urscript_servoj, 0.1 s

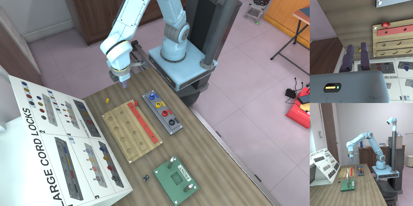R joints -16 24 14 93 -27 77 7, 505 220 83, -3 -1 -100, -5 100 -1, 19. Torso joints 277. Base. Camera 682 671 695, -32 -43 -85, -83 55 4
servoj([-0.2803, 0.4149, 0.2453, 1.6303, -0.4787, 1.3437, 0.1214])
rq_move(189)
set_torso([0.277])
set_base([0.000, 0.000, 0.0000])

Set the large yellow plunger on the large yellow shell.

servoj([-0.2164, 0.3715, 0.2864, 1.7243, -0.4488, 1.0776, -0.0213])
